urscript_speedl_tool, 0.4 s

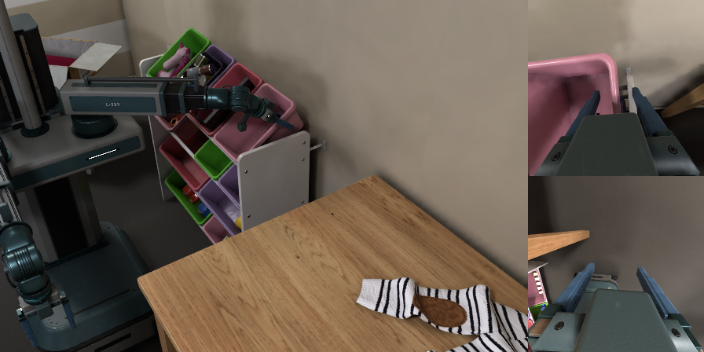R -536 1100 848, 0 100 0, -85 0 -53, 80. L 40 1018 1648, 59 65 47, 57 8 -82, 60. Camera 1854, -2 60 80, 100 3 0

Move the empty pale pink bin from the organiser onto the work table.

speedl(in_tool([0.000, 0.000, 0.004, 0.00, 0.00, 0.00]), a=5) # right
rq_move(0) # right
speedl(in_tool([-0.002, 0.000, 0.002, 0.00, 0.00, 0.00]), a=5) # left
rq_move(64) # left
